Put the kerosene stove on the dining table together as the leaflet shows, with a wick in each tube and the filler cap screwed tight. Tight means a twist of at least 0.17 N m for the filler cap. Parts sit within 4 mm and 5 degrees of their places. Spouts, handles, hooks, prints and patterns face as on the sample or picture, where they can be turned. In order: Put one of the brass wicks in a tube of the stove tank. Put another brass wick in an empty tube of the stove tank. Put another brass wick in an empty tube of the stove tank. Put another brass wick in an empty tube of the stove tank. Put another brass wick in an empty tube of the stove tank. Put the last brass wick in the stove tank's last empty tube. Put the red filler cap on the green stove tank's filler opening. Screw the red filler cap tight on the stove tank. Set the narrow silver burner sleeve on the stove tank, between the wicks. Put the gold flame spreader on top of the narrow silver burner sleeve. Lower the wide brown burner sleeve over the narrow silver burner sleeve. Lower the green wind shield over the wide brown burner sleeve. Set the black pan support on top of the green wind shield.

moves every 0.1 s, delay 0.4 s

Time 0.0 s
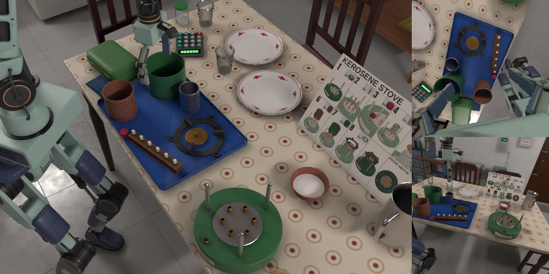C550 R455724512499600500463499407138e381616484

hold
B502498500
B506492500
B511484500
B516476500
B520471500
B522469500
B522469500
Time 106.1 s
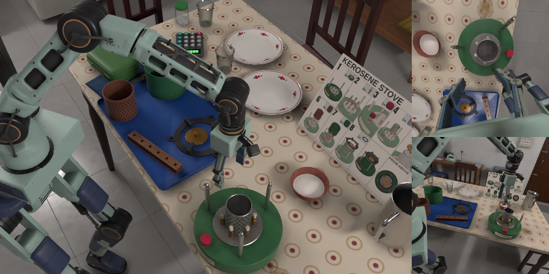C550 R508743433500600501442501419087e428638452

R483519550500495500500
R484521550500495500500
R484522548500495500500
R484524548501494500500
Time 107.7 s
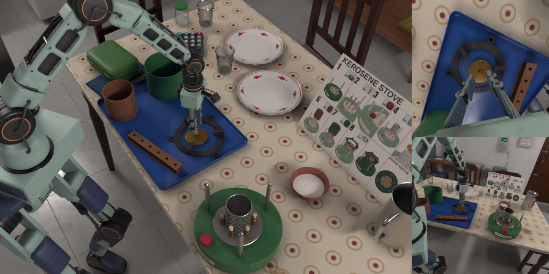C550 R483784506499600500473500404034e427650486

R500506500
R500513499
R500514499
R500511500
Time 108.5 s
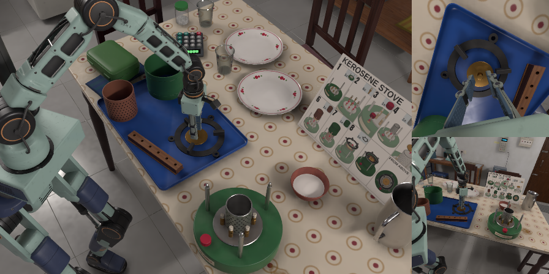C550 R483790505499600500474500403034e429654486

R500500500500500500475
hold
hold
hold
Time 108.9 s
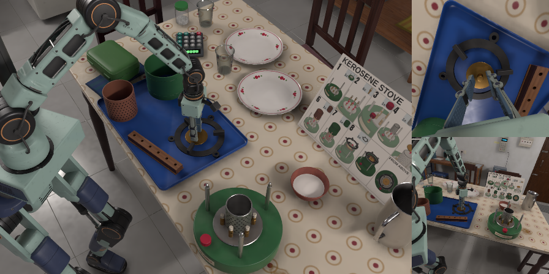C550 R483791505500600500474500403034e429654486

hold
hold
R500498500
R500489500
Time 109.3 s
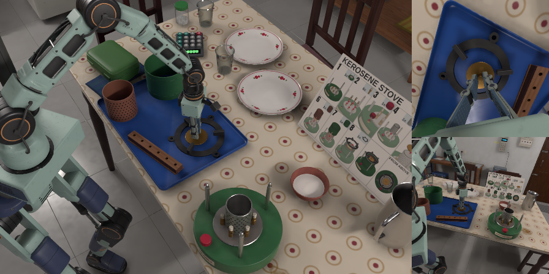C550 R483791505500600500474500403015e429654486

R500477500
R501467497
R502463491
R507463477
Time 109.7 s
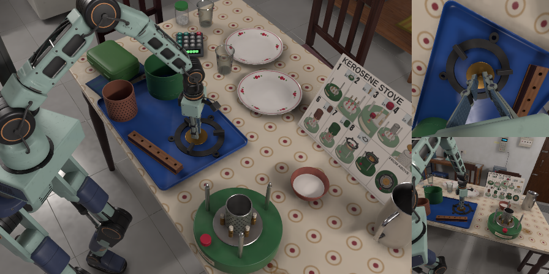C550 R483790505499600500474500403015e429654486

R512467464499500500500
R516471456
R516475453
R516478452
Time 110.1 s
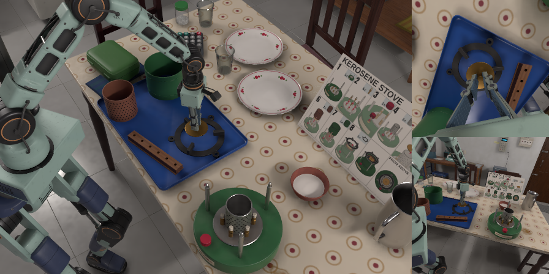C550 R484776503500600501474501403015e425646483

R516479452
R516480451
R516482451
R517483451e505499482
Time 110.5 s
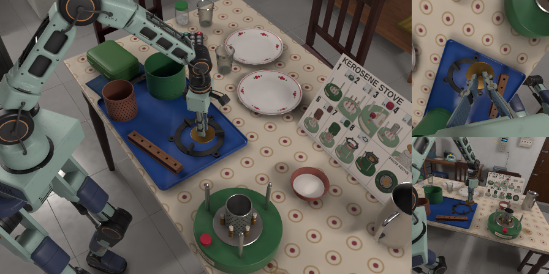C550 R491763481500600500474500403015e424638470

R517483451
R517484451
R517485450
R517487450
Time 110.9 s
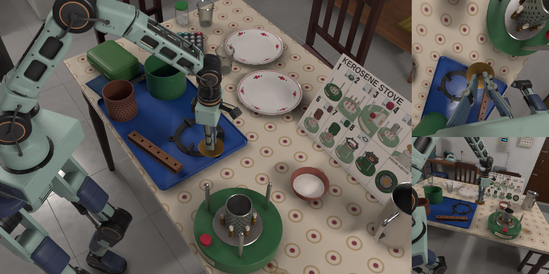C550 R499755460500600500474500403015e425636460

R517488450
R517489449
R517491450
R516496454
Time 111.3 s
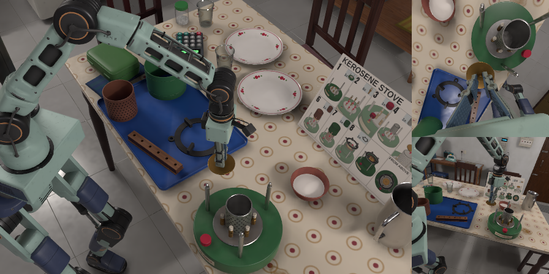C550 R506748439500600500474500403015e429638451

R513502461
R508509476
R503512490
R501509498
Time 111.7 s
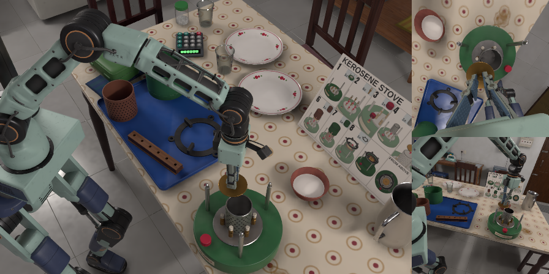C550 R513745420500600501474500403015e433642443

hold
hold
hold
R500503501
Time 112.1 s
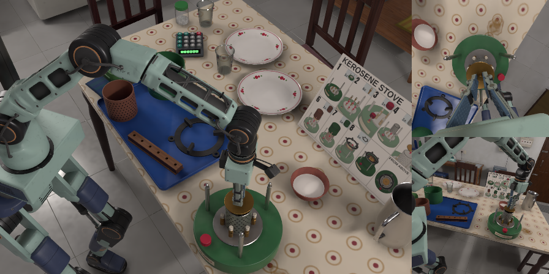C550 R516749411500600500474500403015e438647437

R501507501
R501509501
R500507500
R500504500
hold
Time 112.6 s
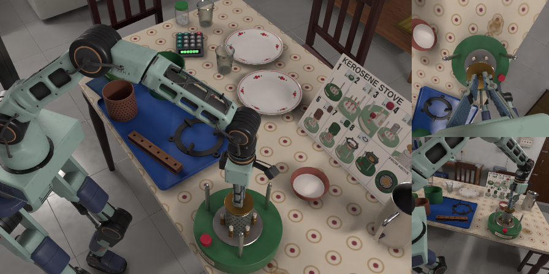C550 R516750411500600500474500403015e438647437

hold
R500500500
hold
hold
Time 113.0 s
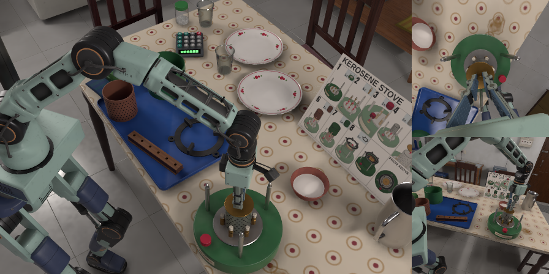C550 R516752411500600500474500403015e439648437

hold
R500500500500500500513
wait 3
R500496500
R500486500
R499479502500498500500
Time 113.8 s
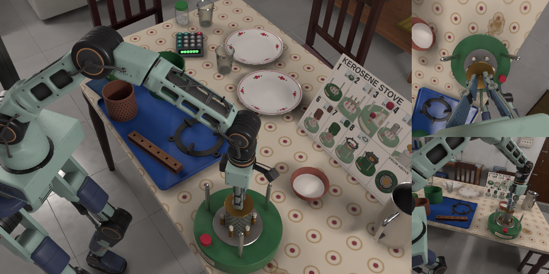C550 R516752411500600500474500403022e439648437

R494479507500495500500
R487484516500493500500
R477489529500491500500
R469493539500491500500
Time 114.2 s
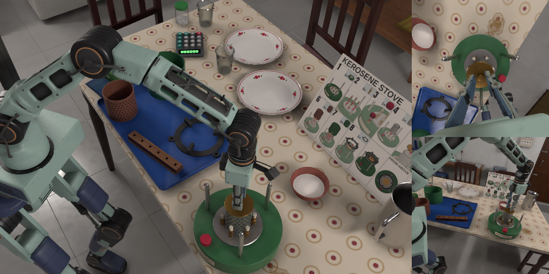C550 R516748411500600500474500403028e437646437

R466496543500492501500
R466499544500493501500
R465501545500493501500
R465501543500494501540
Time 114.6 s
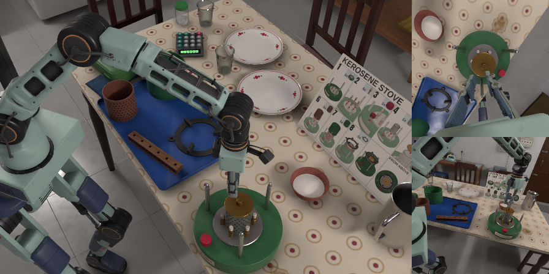C550 R509742421501600500485500401028e428636442

R465502543500495501540
R465503544501495501540
R466503544501495500540
R466503543500495500540
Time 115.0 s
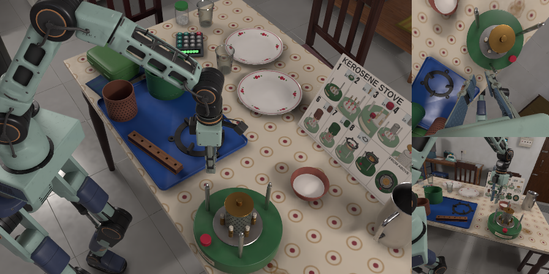C550 R493742439500600500496500400028e416627449

R466504544500495501540
R466504544500495501540
R466505543501496501540
R465505544501495501527
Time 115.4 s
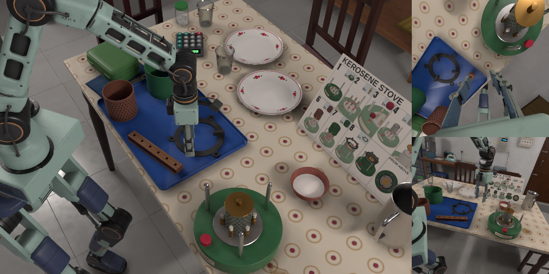C550 R478743458501600500504500400069e404622453

R466505543500495501500
R465506544500495501500
R465507544501495500500
R466507543501495500500
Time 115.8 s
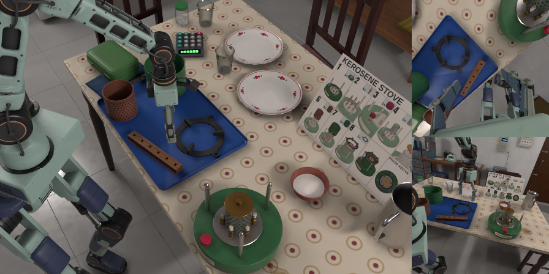C550 R463745477500600500511500401126e397619456

R466507543501495501500
R466508544501495501500e494502517
R465509544501495500500
R465510544500494500500
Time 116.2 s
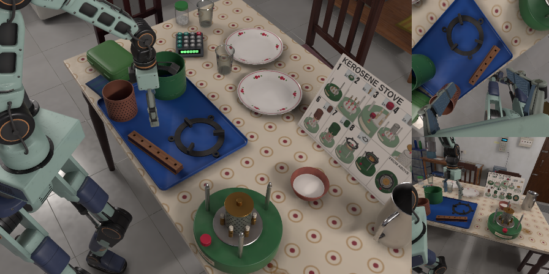C550 R448748496501600499518499402131e392619461

R466511543500494501500
R467512543501493501500
R467514542501492500500
R469518538501491500500
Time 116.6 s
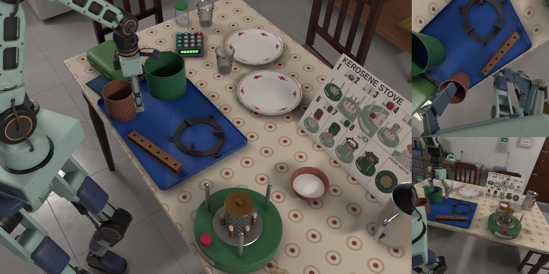C550 R433751514501600499526499403131e390620469

R476522529501490500500
R485525519501491501500
R493524509
R499519502501499500500
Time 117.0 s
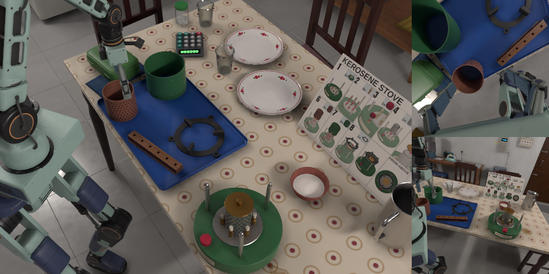C550 R420756530500600499535499406131e390623477

R500511499
hold
hold
hold
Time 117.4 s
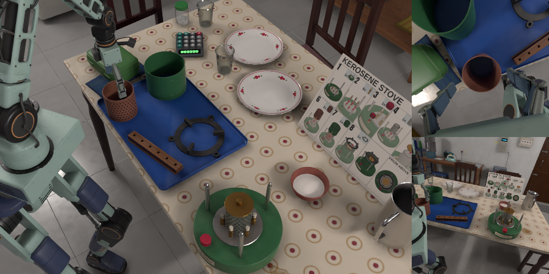C550 R413767539500600500545500411131e393630488

R501507498
R502515497
R501516497
R500512499
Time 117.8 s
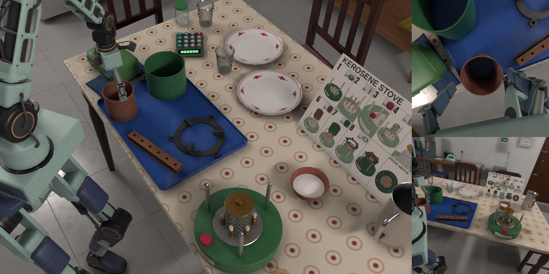C550 R413769539500600500545500411131e393630488

R500507500
hold
hold
R500499500500500500475
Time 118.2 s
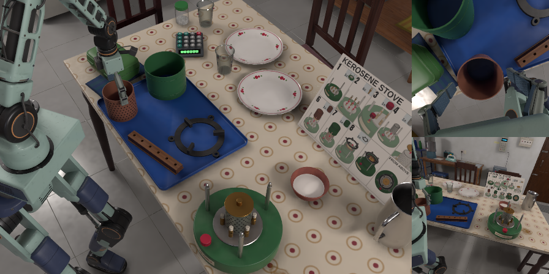C550 R413774538500600500545500411131e394632490

hold
hold
hold
hold
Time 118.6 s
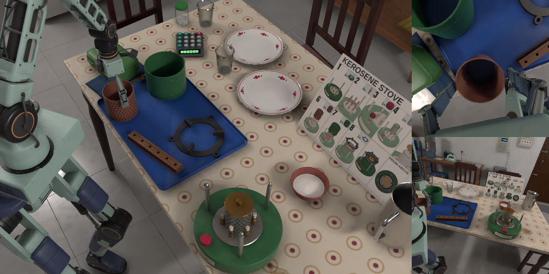C550 R413775538500600500545500411131e395633491

hold
R500498500
R500489500500500500490
R500477499
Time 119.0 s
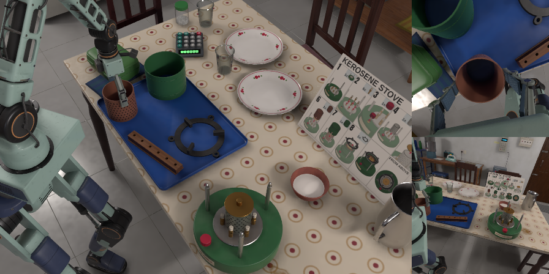C550 R413775538500600500545500411113e395633491

R504470494
R511468486
R520469475
R527472466
R530475462
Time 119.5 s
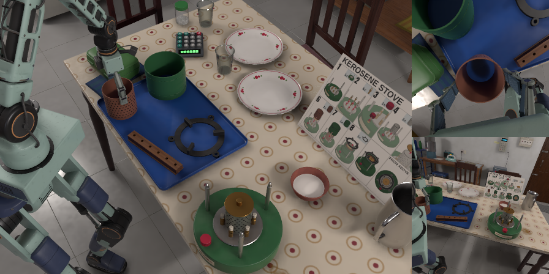C550 R413769538500600500545500411112e393629486

R531477461
R532478460
R532480460
R532481460
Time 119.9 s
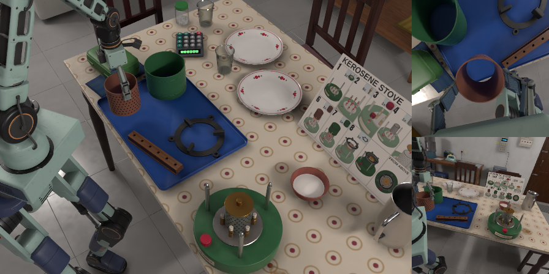C550 R421758528500600501545501411112e392623475

R532481459
R533481459
R533482459
R532484459
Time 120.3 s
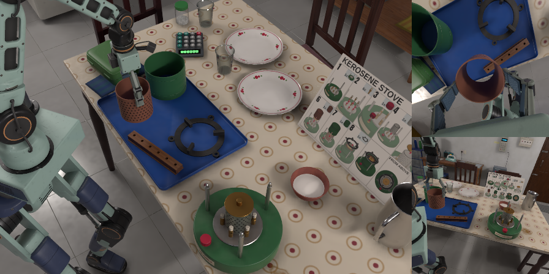C550 R435749512500600501545501411112e391619463

R533484459499500499500
R533484459
R534484459
R533485459
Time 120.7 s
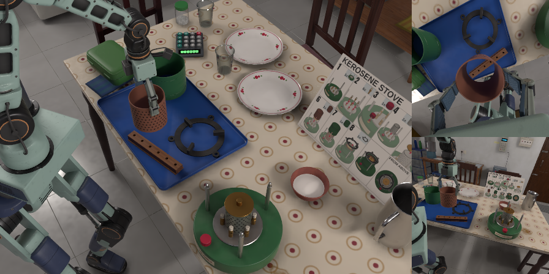C550 R450740492499600501545501411112e390617455

R532486459e512504498
R533486458
R533486459
R533487458
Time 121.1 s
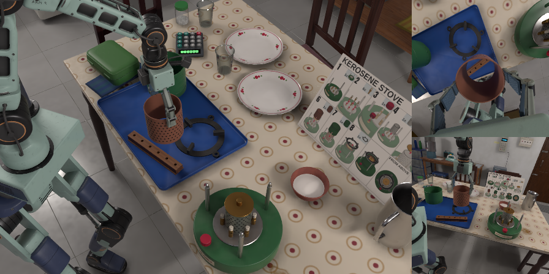C550 R463734476500600501546501411112e393618452

R533488458
R533489458
R534489457
R533491458
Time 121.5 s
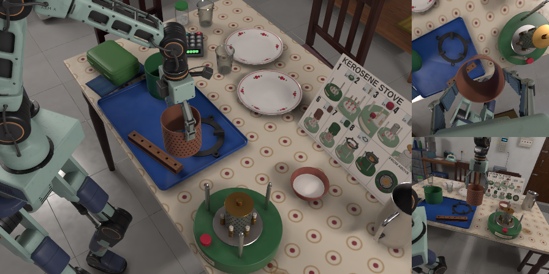C550 R478728458499600501546501411112e399620450

R533492458499500499500
R534494458
R534496458
R532502459
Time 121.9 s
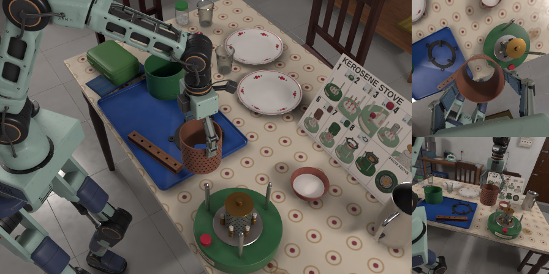C550 R492723440499600501545501411112e410624446

R529507464
R520513476
R509515490
R502509498
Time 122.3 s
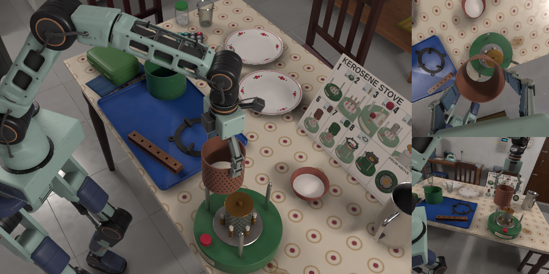C550 R507721422499600501546501411112e424633440

hold
hold
hold
R500509501
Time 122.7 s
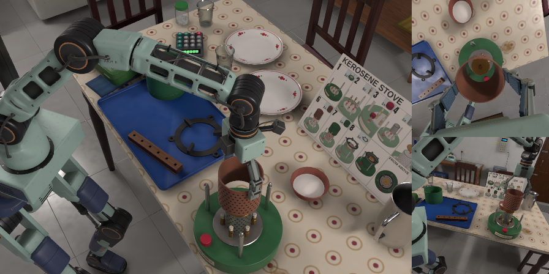C550 R516726411500600501545501411112e433641434

R500521500
R500534500
R500539500
R500535500
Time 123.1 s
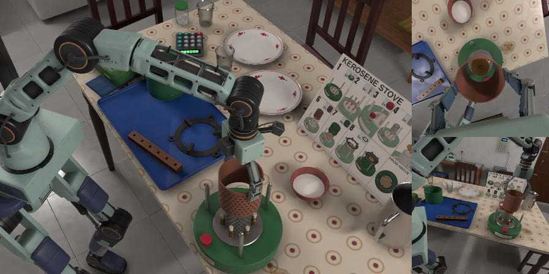C550 R516727411500600500545500411112e433641434

R500527500
R500521500
R500519500e506507503
R500521500
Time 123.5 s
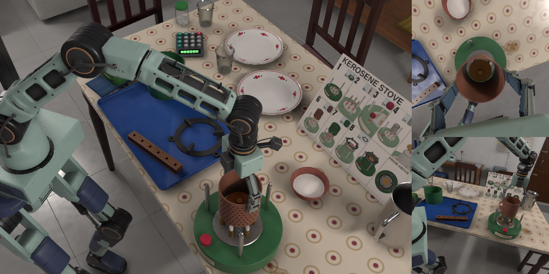C550 R516743411500600500545500411112e435644434

R500524501
R499520500
R500513500
R500504500
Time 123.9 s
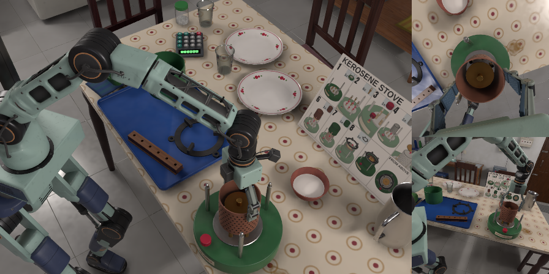C550 R516753411500600500545500411112e438648434

R500501500
hold
hold
R500499500500500500500
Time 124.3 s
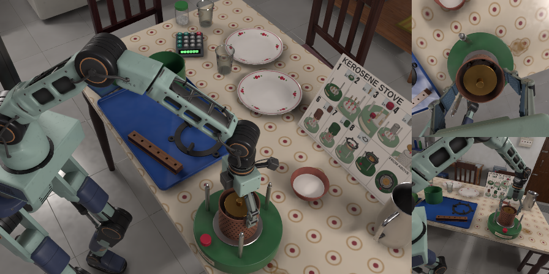C550 R516760411500600501545501411112e441651434

hold
hold
hold
R500500500500500500512
hold
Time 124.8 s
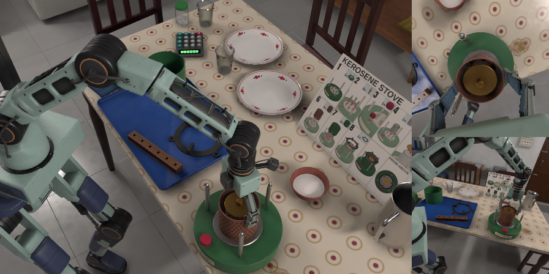C550 R516760411500600501545501411112e441651434

hold
hold
R500496500
R500486500499500500500
R500475500
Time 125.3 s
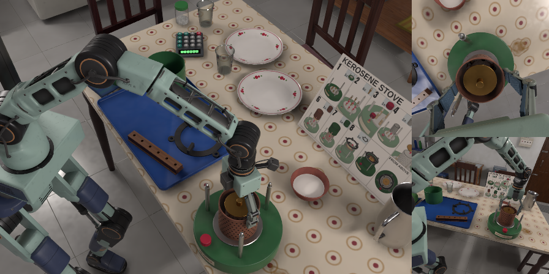C550 R516760411500600501545501411124e441651434

R500466501
R498466503
R495474510
R492484522500501500500
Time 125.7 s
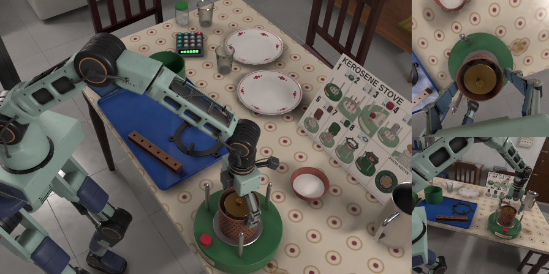C550 R516756411500600500545500411125e439649434

R487491536
R483494546
R481497550
R481499550500501501460
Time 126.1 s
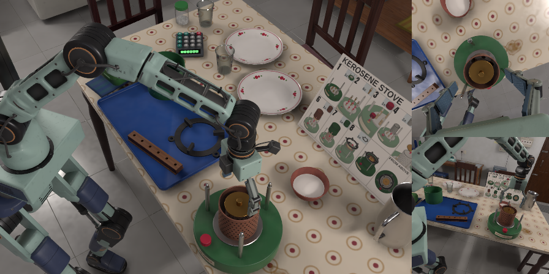C550 R515744413500600500545500411125e435644435

R481500550500501501460
R481500550501500500460
R481501551501500500460
R481502551501500500460
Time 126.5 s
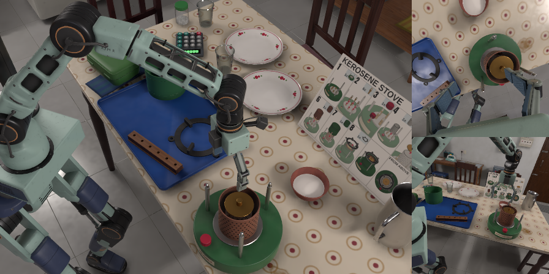C550 R508741431501600500545499410125e428637444

R481503550500500501460
R481503550500501501460
R481504551501501501465e490498521
R481504551
